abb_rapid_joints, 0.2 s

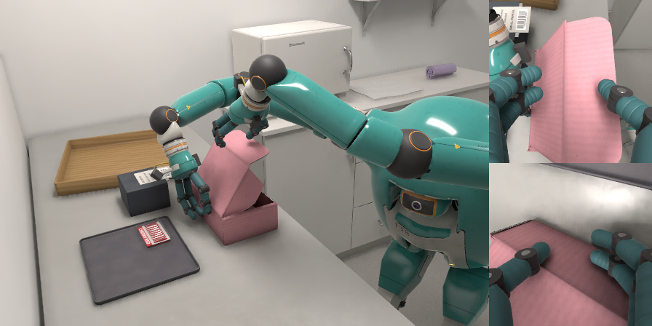R joints -15 112 46 85 -41 79 -79, 490 -401 51, 8 53 -85, -12 -84 -53, 41, tips 0 -30 146, 12 28 146, -12 28 147. L joints 142 -5 -34 40 -89 86 -127, 396 -358 221, -22 -62 -75, -91 40 -6, 56, tips 0 37 146, 12 -36 147, -12 -36 146. Torso joints 292. Base. Camera 1096 326 598, -66 -63 -42, -67 74 -5
T_ROB_R: MoveAbsJ [-15.3,112.4,45.8,84.8,-40.5,78.6,-78.6], vmax, fine, tool0;
T_ROB_R: g_MoveTo 40.6;
T_ROB_R: Set_thumb [0.0,-29.5,145.7];
T_ROB_R: Set_index [11.5,28.3,146.3];
T_ROB_R: Set_middle [-11.5,28.2,146.7];
T_ROB_L: MoveAbsJ [142.0,-4.6,-34.4,40.4,-88.6,85.7,-126.6], vmax, fine, tool0;
T_ROB_L: g_MoveTo 55.7;
T_ROB_L: Set_thumb [0.0,36.7,145.8];
T_ROB_L: Set_index [11.5,-36.1,146.6];
T_ROB_L: Set_middle [-11.5,-36.1,146.4];
Set_torso [291.6];
Set_base [0.0,0.0,0.0];

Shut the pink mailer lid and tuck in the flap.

T_ROB_R: g_MoveTo 40.8;
T_ROB_R: Set_index [11.5,28.1,146.3];
T_ROB_R: Set_middle [-11.5,28.9,146.5];
T_ROB_L: MoveAbsJ [141.8,-4.4,-34.5,40.7,-88.7,85.5,-126.0], vmax, fine, tool0;
T_ROB_L: Set_thumb [0.0,37.5,146.2];
T_ROB_L: Set_index [11.5,-35.6,146.7];
T_ROB_L: Set_middle [-11.5,-35.7,146.3];
Set_base [0.1,0.1,0.0];
